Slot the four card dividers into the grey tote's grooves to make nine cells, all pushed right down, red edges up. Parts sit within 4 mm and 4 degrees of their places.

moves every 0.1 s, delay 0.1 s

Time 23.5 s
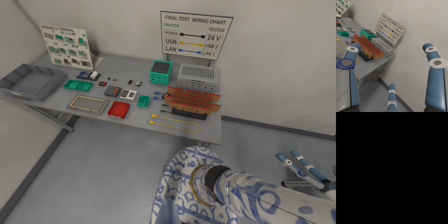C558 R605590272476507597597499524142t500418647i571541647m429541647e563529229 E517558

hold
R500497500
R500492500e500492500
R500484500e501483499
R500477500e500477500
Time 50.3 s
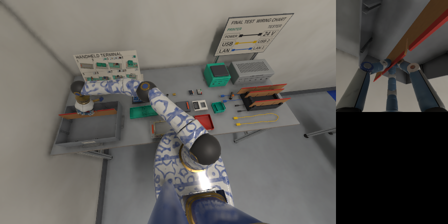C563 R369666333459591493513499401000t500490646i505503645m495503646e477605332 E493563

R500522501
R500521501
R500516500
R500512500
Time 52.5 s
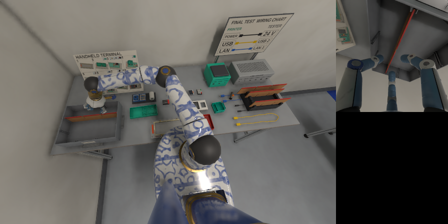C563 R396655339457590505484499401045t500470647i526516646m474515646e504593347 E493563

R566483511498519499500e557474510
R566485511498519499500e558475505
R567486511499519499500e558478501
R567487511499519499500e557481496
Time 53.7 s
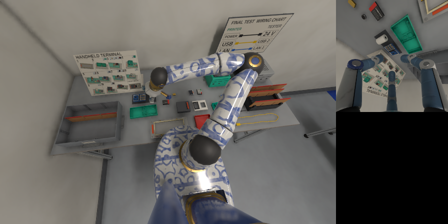C563 R477640354472590534417495444045t500470647i526516646m474515646e573573335 E493563

R567496512499520500500e548502459
R568497512499521500500e544503456
R569498512499521500500e540504453
R568498512500520500500e533506453
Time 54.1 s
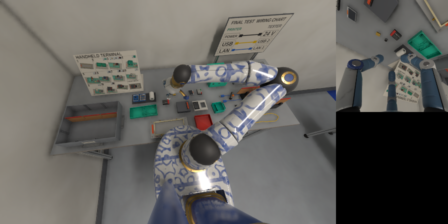C563 R505639359482590540404494471045t500470647i526516646m474515646e594574318 E493563

R567499512500520499500e529506454
R568500512500521499500e524507456
R567500512500521500500e520507458
R568501513500521500500e516507461
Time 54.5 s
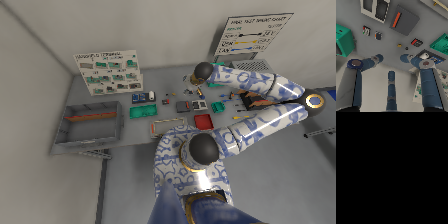C563 R534638364494590543400493499045t500470647i526516646m474515646e607577298 E493563

R569502513500521500500e512506464
R568502513500521500500e509506470
R567502512500520500500e506505475
R568503512501520499500e504505480
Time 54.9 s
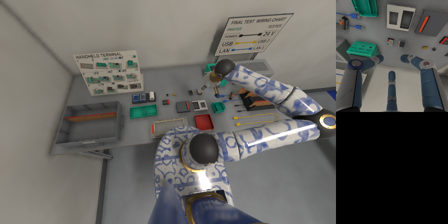C563 R566639371507590542406492532045t500470647i526516646m474515646e613581280 E493563

R567505512501521499500e503505486
R567505513501521500500e502505493
R568506513501521500500e502505496
R568507512500520499500e502506501
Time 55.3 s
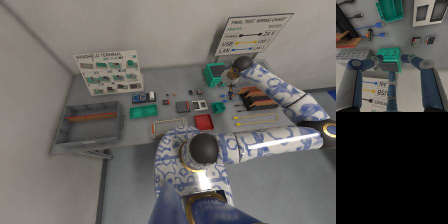C563 R590641375517590540417491555045t500470647i526516646m474515646e614583276 E493563

R568507513500520499500e501506507
R567508513501521499500e501507510
R567509513501521499500e501509513
R567510513501520499500e500510518
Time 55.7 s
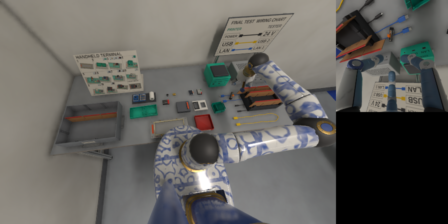C563 R622645382529590532439491579045t500470647i526516646m474515646e615587280 E493563

R567511513501520499500e499512523
R567512513501521499500e497513527
R565512512501520499500e495514532
R562512512501519499500e492516536
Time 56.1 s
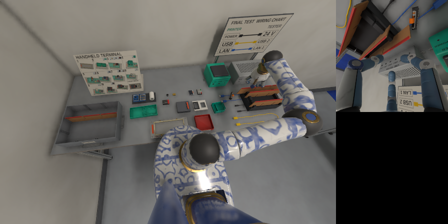C563 R647649386535590524461491592045t500470647i526516646m474515646e614591288 E493563

R554512511501517498500e489515536
R545510509501514498500e487513536
R535508507501511498500e487512535
R526506505501508498500
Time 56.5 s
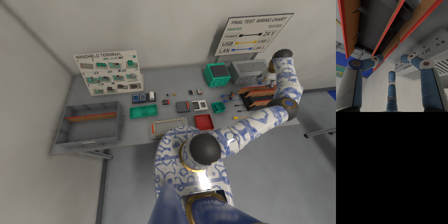C563 R669653390540590516482490598045t500470647i526516646m474515646e610597304 E493563

R514504503
R505501501500501499500
hold
hold
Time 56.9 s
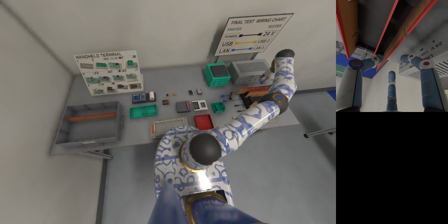C563 R674655391541590515487490599045t500470647i526516646m474515646e606600312 E493563

hold
hold
R500504500t500505500i496497500m504498500
R500509500
R501515500t500505500
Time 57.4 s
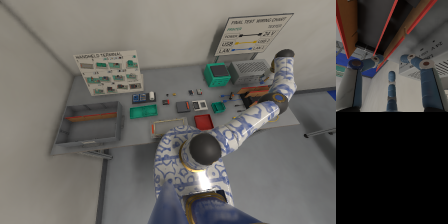C563 R674655391542590515487490599043t500471647i526515646m474515646e607600311 E493563

R501518500t500505500i496498500m504498500
R500517501t500505500i496498500
R499514500t500505500i496498500m503498500
R500510500t500505500i496498500m503498500
